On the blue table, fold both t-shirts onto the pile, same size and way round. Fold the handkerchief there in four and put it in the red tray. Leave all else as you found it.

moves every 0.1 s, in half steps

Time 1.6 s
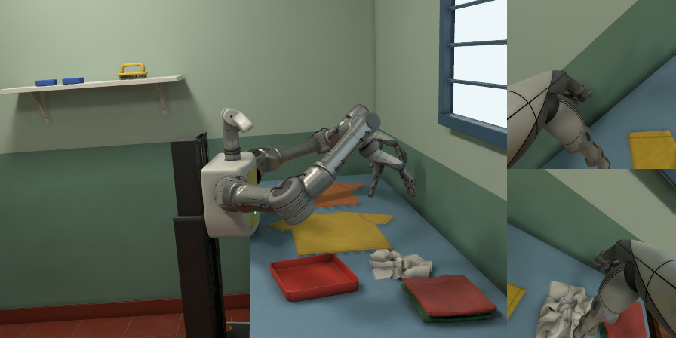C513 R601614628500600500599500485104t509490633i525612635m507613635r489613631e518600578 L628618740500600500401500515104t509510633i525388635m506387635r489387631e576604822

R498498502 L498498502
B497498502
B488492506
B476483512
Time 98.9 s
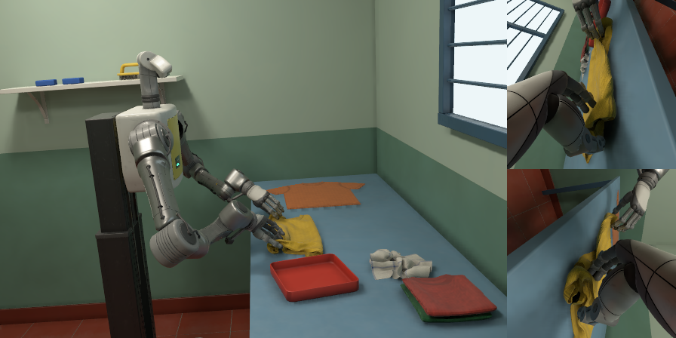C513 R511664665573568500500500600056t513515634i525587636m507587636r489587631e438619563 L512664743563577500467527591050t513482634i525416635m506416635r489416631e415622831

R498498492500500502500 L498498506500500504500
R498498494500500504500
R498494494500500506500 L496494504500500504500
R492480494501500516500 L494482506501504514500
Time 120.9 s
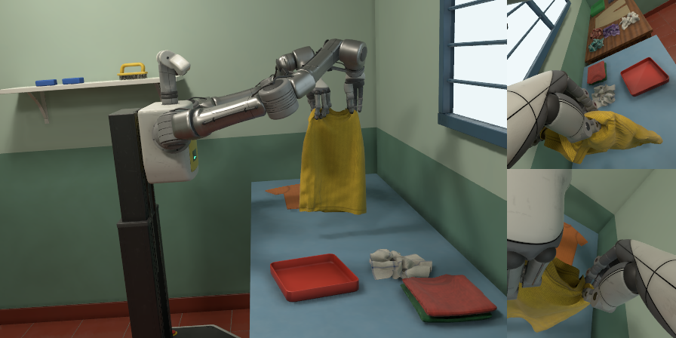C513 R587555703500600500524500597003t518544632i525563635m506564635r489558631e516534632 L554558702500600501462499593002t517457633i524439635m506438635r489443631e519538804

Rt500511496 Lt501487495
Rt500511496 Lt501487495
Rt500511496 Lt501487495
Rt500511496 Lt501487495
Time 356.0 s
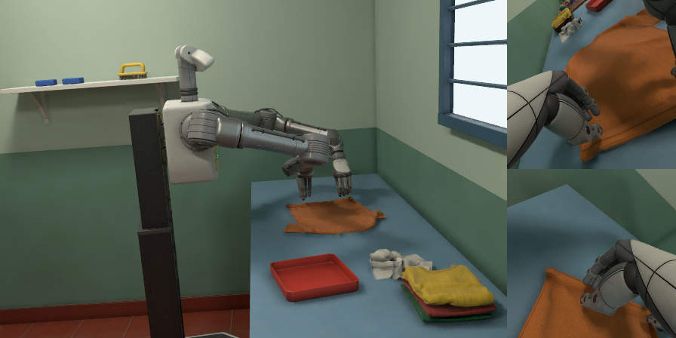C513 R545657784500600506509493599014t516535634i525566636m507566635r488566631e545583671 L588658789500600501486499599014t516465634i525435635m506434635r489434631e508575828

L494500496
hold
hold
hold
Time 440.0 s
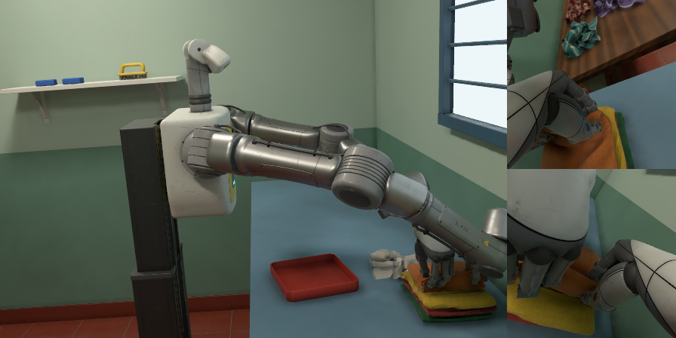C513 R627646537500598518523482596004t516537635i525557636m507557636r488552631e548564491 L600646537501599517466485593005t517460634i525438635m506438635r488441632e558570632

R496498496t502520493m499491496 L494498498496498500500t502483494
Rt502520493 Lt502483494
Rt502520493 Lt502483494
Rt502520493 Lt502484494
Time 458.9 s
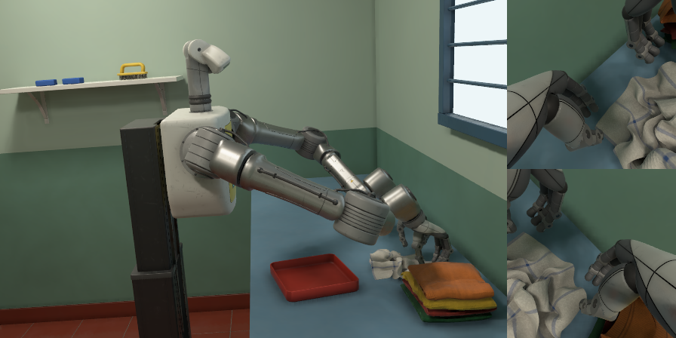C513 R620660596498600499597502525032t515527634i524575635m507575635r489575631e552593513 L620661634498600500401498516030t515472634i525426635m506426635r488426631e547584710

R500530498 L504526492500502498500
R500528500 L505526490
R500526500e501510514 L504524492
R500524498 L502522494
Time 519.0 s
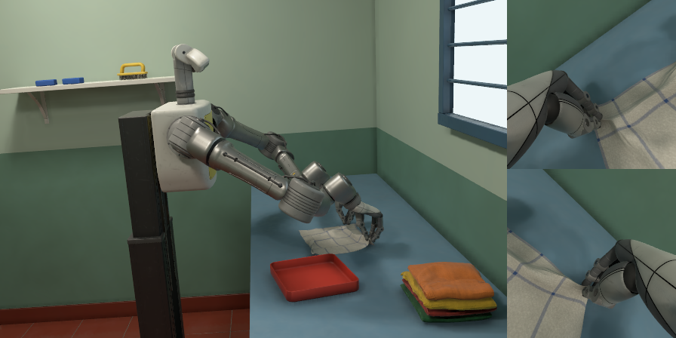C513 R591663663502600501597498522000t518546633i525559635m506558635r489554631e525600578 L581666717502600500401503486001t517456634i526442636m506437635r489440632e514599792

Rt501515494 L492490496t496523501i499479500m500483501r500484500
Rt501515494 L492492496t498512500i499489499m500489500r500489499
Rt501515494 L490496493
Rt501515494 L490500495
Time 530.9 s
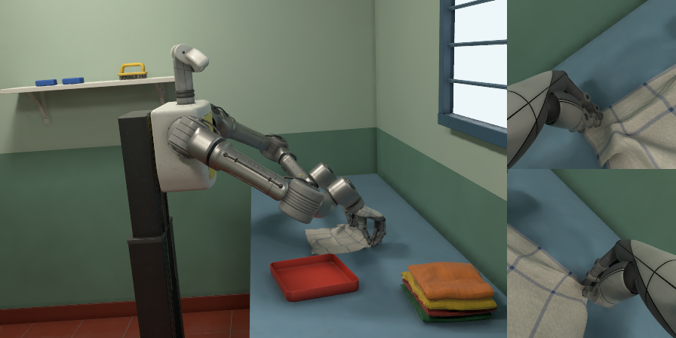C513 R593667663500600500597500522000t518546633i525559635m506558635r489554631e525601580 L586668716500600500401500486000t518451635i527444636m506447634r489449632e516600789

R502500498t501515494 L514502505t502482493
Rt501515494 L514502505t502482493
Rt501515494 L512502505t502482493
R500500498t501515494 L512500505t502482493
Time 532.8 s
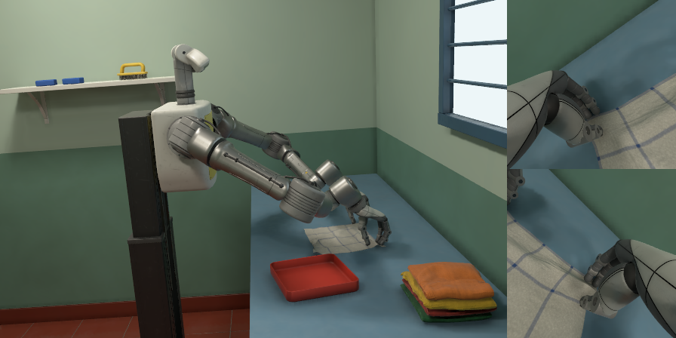C513 R594667662500600500597500522027t515529634i525573635m506573635r489570631e525601580 L593666718500600500401500486023t515469634i525430635m506429635r489431631e518598788

R500496500r500504500 L498486498
R500496500 L498488500i500498500r500496500
R500496500 L498488500
R500494500 L498488500
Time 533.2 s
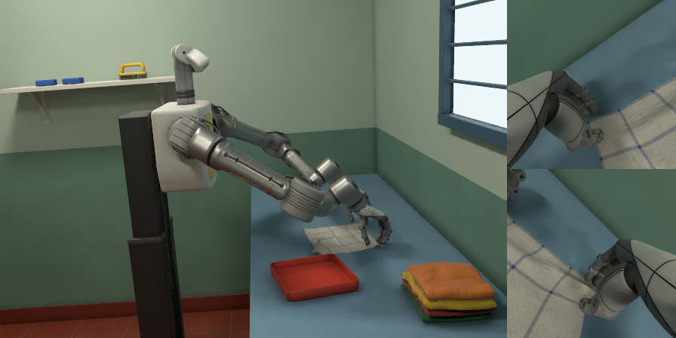C513 R595666662500600500597500522029t515528634i525573635m506573635r489574631e526600580 L593664718500600500401500486028t515472634i525427635m506427635r488426631e518597788

R500490500 L496486500
R498482498 L492482498
R496470498 L486476495500502500500
R492458498 L480468493500504498500
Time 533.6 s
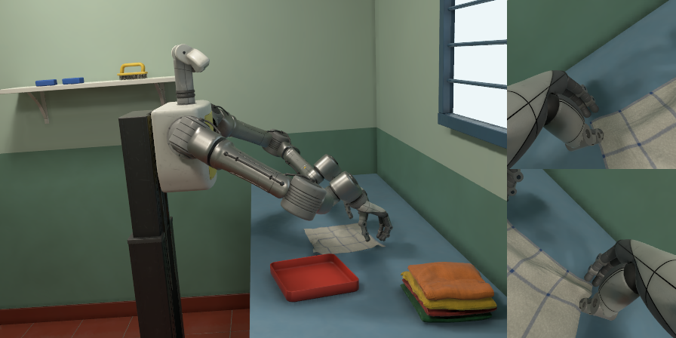C513 R595662662500600500598500522029t515528634i525573635m506573635r489574631e526598579 L591660718500600500401500487029t515472634i525427635m506427635r488426631e518596789

R488456499500498498500e507474488 L472468492500504498500
R484464497 L464474492500504498500
R476476495 L459484490e498494508
R468488494 L455492487
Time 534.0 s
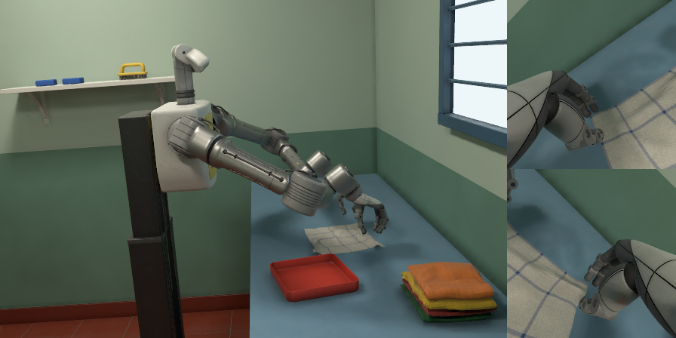C513 R591655662502600500597498523029t515528634i525573635m506573635r489574631e527595576 L584655716502600500401502489029t515472634i525427635m506427635r488426631e517594792

R460492494 L451494485
R450494491 L447496485
R444496493 L445498487
R446498491 L447498487
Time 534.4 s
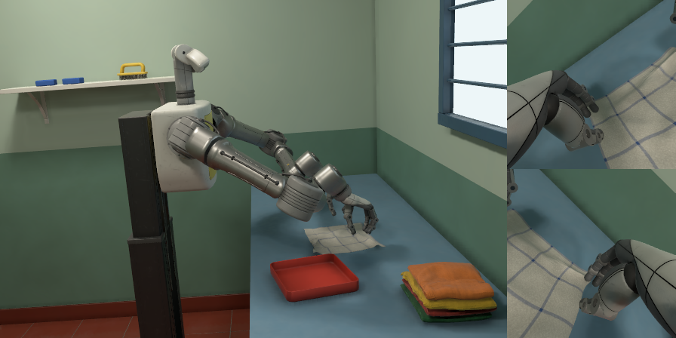C513 R581655660502600500597498523029t515528634i525573635m506573635r489574631e523596571 L573655713502600500401502489029t515472634i525427635m506427635r488426631e515596793

R454498493e487502483 L457498487e498506498
R462498494e491500487 L467500490
R476498495e494500492 L478498495
R488500497e498500498
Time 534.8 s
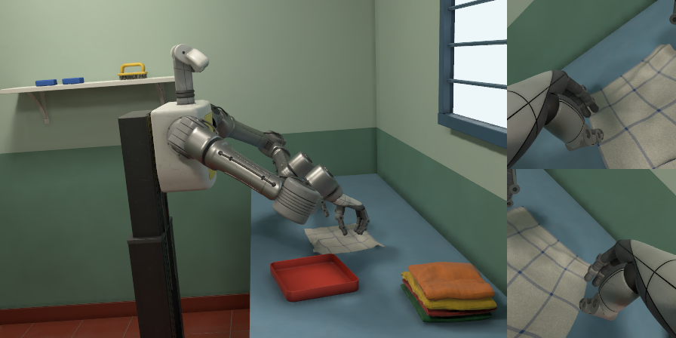C513 R574654658502600500597498523029t515528634i525573635m506573635r489574631e521597568 L567655711502600500401502489029t515472634i525427635m506427635r488426631e514598793

hold
hold
hold
hold
R496502500 L494502500
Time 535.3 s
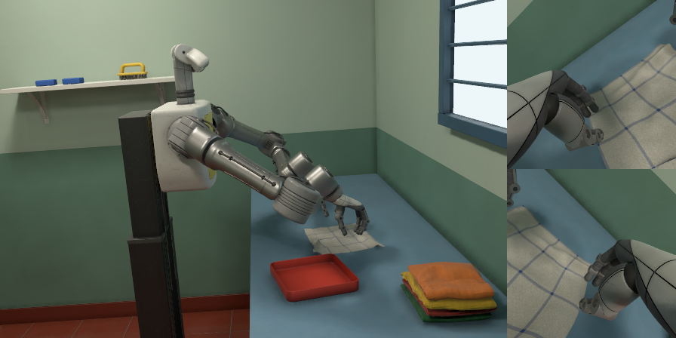C513 R574655658501600500597499523029t515528634i525573635m506573635r489574631e521597568 L567655711502600500401502489029t515472634i525427635m506427635r488426631e514597793

R494506502 L492506502
R492512502502500500500 L488512503500498500500
R490516499 L486516505
R490522499 L484522505500496500500
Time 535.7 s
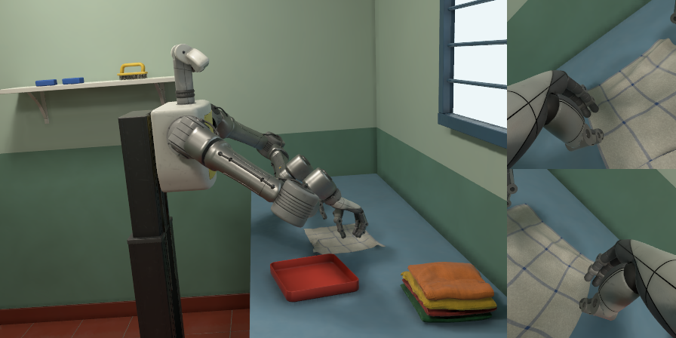C513 R573658659501600501597499523029t515528634i525573635m506573635r489574631e519599568 L565658712502600500401502488029t515472634i525427635m506427635r488426631e512599794

R490526499500502498500 L486526505
R494526500 L490526503
R496528500 L494526502502498500500
R496526500 L496526500
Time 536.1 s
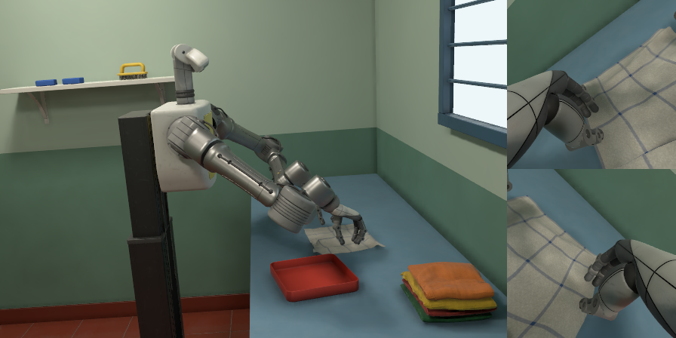C513 R572664659502600501597498522029t515528634i525573635m506573635r489574631e517603568 L563664712501600501401501486029t515472634i525427635m506427635r488426631e510603793

R496522500 L496524498
R498516500e502504504 L498516500
R498512500 L498512500e500502500
Le502498500
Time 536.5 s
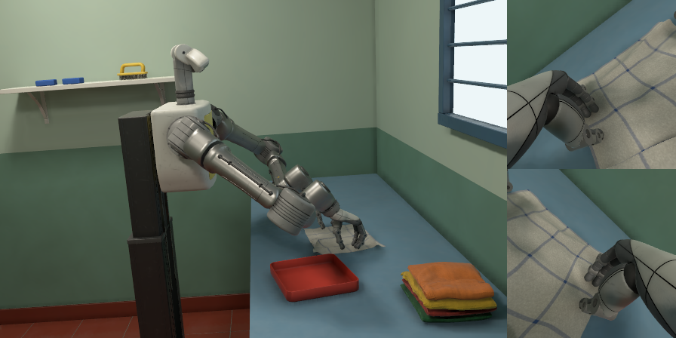C513 R572667659502600501597498522029t515528634i525573635m506573635r489574631e517605569 L563668712501600501401501486029t515472634i525427635m506427635r488426631e509605792

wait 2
L498498500
R498500500 L498502500
hold
R498500500
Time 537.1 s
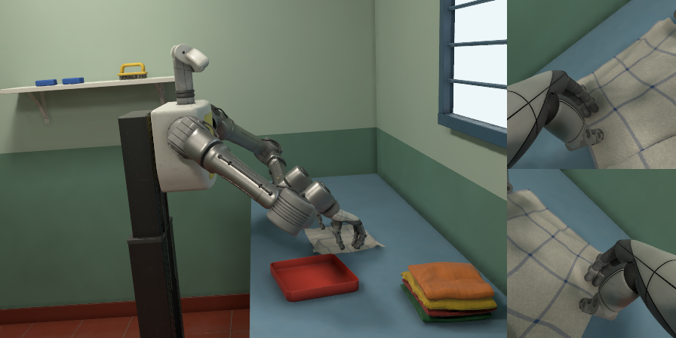C513 R572668659502600501597498522029t515528634i525573635m506573635r489574631e517605569 L563668712501600501401501486029t515472634i525427635m506427635r488426631e509605792

R498500500 L498500500
L498502500
R498500500
R498502500 L498502500
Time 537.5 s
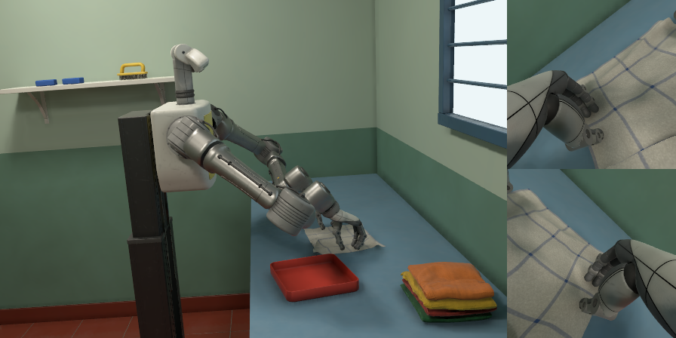C513 R572668659502600501597498522029t515528634i525573635m506573635r489574631e517605569 L563668712501600501401501486028t515472634i525427635m506427635r488426631e509605792

hold
L498504500
R500502498t500502500i500498500m500498500r500498500 Lt500499500r500503500
Rt500505499i500499500m500498499r500495500 Lt501493498i499504499m500502499r500506500
Rt500502500i500500501m500498500r500499500 L498502500t501486497i499507498m500504499
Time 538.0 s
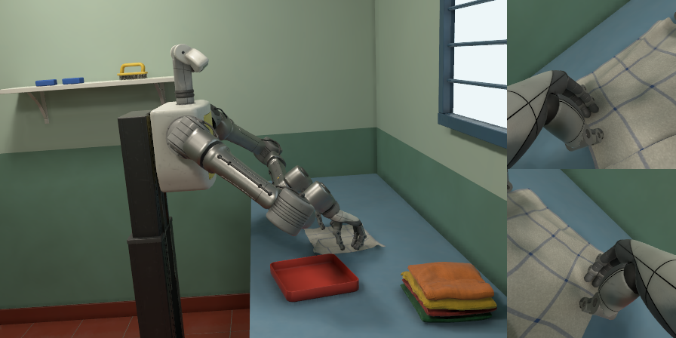C513 R572668659502600501597498522026t515530634i525572635m506572635r489571631e517605569 L563668712501600501401501486025t515469633i525429635m506428635r488430631e509605792

Rt500502500i499500500m500499500r500499500 Lt501483496i499509498m500505499
R498502500t500506499i499497499m500498500r500497500 L500502500t501488497
Rt500502500i500497500m500498500r500498500 L498502500t500493498i500505499m500503499r500502500
Rt500503500i500498500m500499500r500497500 Lt499495499m500503500r500503500
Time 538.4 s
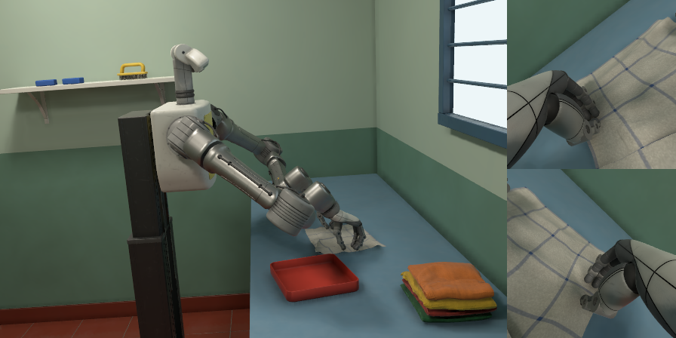C513 R572668659502600501597498522021t516533634i524570635m506570635r489569631e517605569 L563669712501600501401502486004t518455630i524437633m506432633r488433631e509606792

Rt500507498i500495499m500498499r500497500 L498502500t499498500i500502500
Rt501514496i499491498m500495499r500496500 Lt497514504i501492503m500497502r500497500
R498498500t501514496 L498498500i501490503
Rt500509497m500496499r500498500 Li501489504m500495503
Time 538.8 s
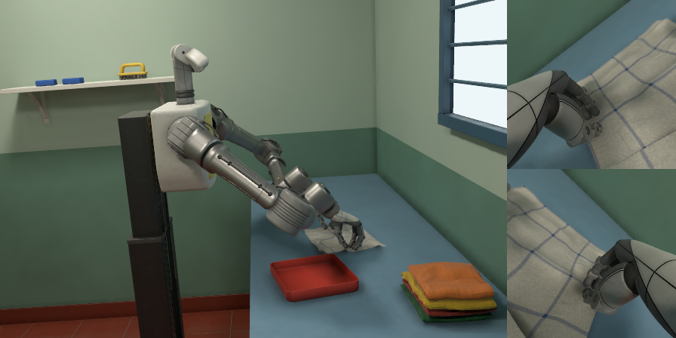C513 R572668659502600501597498522002t518545630i524562633m506566634r489565631e516605569 L563668712502600501401502486015t516463633i524433635m506431635r488431631e509605792

Rt499505499i500497499m500497499r500497500 Lt499507502i501491502
Rt499503499m500497499 Lt499507502i501492502m500497502
Rt499503500 Lt500502501
Rt499501500m500499500r500498500 Li501495501
Rt498497502i500501501m500500501 Li501496501
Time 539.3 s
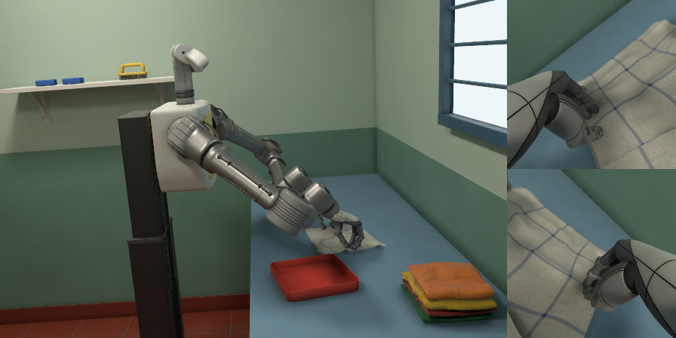C513 R572668659502600501597498522000t518548630i524560633m506562633r489562631e516605569 L563668712502600501401502486022t516467634i525429636m506430636r488431631e509605792

Rt498495502r500498500 Lm500499500
Rt498494502i500502501m500501501 Lt500502500i500498500
Rm500500501r500498500
Rt498489502i501507501m500506501r500507500
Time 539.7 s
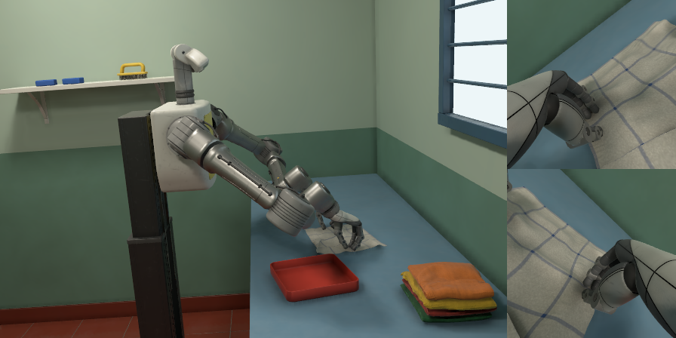C513 R572668659502600501597498522005t517542632i524562634m506563635r489560631e516605569 L563668712502600501401502486022t516468634i525429636m506430636r488431631e509605792

Rt498490502i501507501 Li500499500
Rr500507500
Rm500502500r500505500 Li500500501
Lt500502501m501500500
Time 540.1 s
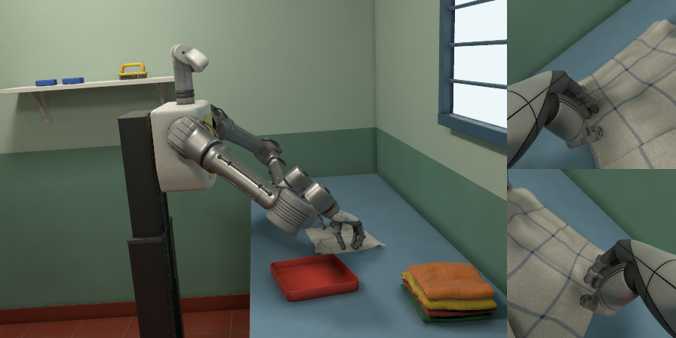C513 R572668659502600501597498522020t516533634i525569635m506569635r489569631e516605569 L563668712502600501401502486022t516468634i525429636m506430636r488431631e509605792

R500498500t500498500 L498502500i500501500
R500496500 L498500500500498500500m500501500
R498494500 L498498500
R498492500500502500500t500500501 L498494500i500501500
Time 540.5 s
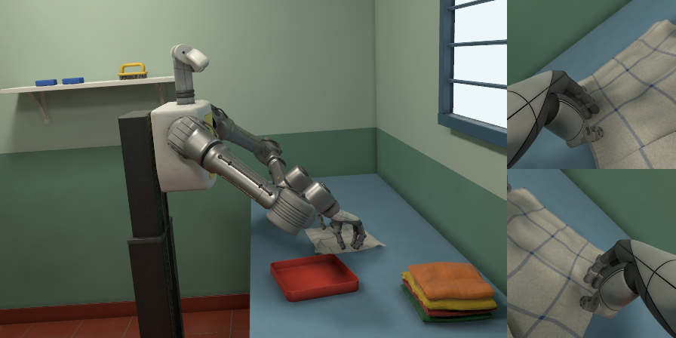C513 R572668659502600501598498522022t515531634i525569635m506569635r489570631e517605569 L563668712501600501401501485022t515469635i525430636m507431636r488431631e509605792

R498490500t500498500i500502500m500503500r500502500 L498492500500498500500t500503500i500499500m500499500r500498500
R498490500t499495500i500506500m500506500r500506500 L498490500t499505500i500496500m500495500r500495500
R498490498t499492499i500509500m500509500r500509500 L498490500t499507500i500493500m500492500r500492500
R498490500t498490500i500511500m500510500r500511500 L498490500t499509500i500490500m500490500r500490500
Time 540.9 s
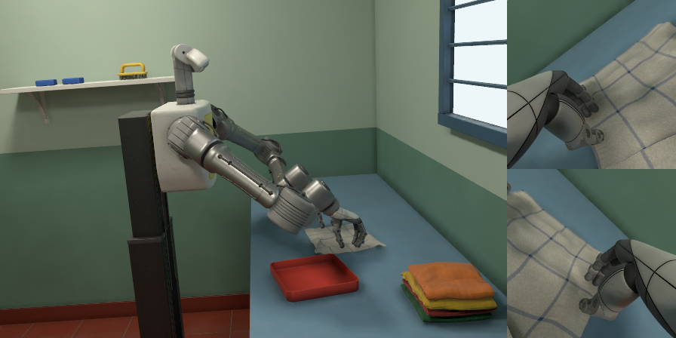C513 R572666659502600501598498521034t514526634i525576635m506576635r489577631e517604569 L563666712501600501401501484033t514474635i525425636m507425636r488425631e509605792

R500490500t498489500i500511500m500511500r500511500 L498490498t499510500i500489500m500489500r500489500
R500490502t498489500i500511500m500511500r500511500 L498490498t498510499i500489499m500489499r500489500
R500490502t498489500i500511500m500511500r500511500 L498490498t498511499i500489499m500489499r500489500
R500492502t498489499i500511500m500511500r500511500 L498492498t498511499i500489500m500489500r500489500
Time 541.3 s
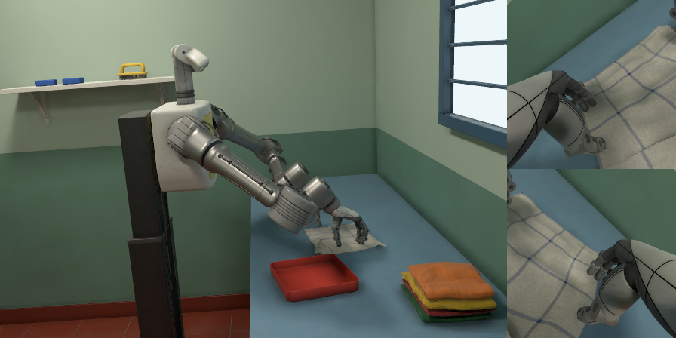C513 R572664659502600501598498521061t512512634i525590635m506590635r489591632e517604569 L563665712501600501401501484059t512487634i525411635m507411635r488411631e510604792

R500494502t499492500 L498494496t499509499i500491500m500491500r500491500
R500498502 L498498496t499505500
R498502502 L498502496i500498500
R498504500 L498504498
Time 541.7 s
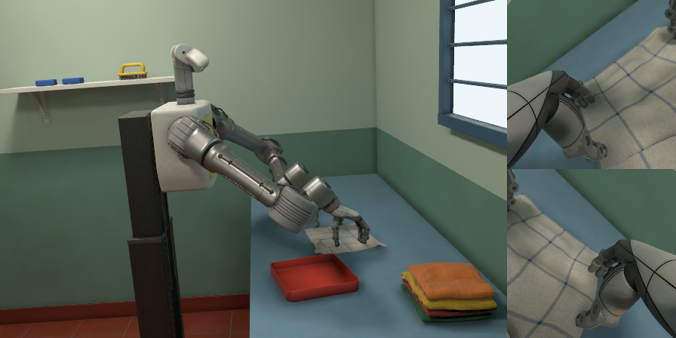C513 R572664660502600501598498521073t511506634i525595635m506595635r489596632e518604570 L563665711501600501401501484073t511494634i525404635m507404635r488404631e510605792

R498504500 L498504500
R498504500 L498506500
R498506500 L498506500
R498506500 L498506500
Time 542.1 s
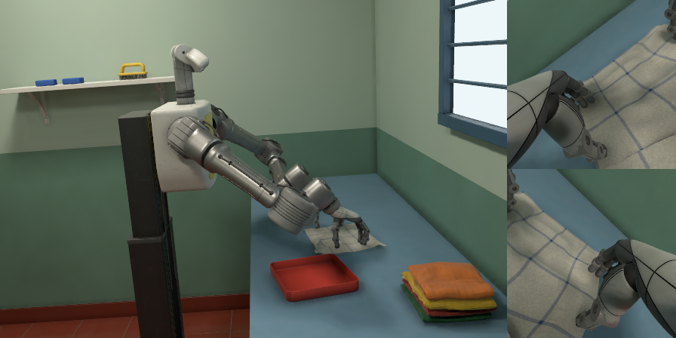C513 R572666660502600501598498521073t511506634i525595635m506595635r489596632e517604570 L563666711501600501401501484073t511494634i525404635m507404635r488404631e510605792

R498506500 L498506500
R498506498 L498506500
R498506498 L498504500
L498504500
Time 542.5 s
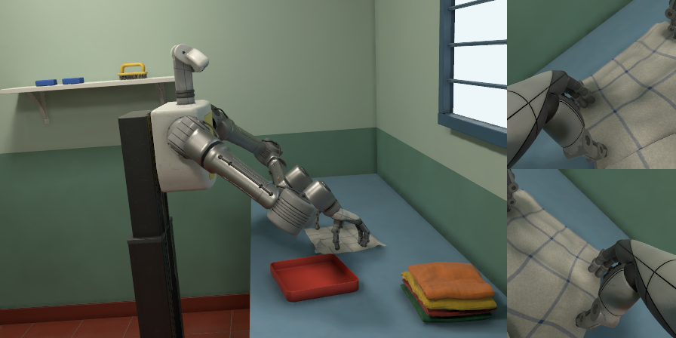C513 R573667659502600501598498521073t511506634i525595635m506595635r489596632e517605570 L563668711501600501401501484073t511494634i525404635m507404635r488404631e509606791

R498502500
L498500500
hold
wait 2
R498500500 L498502500
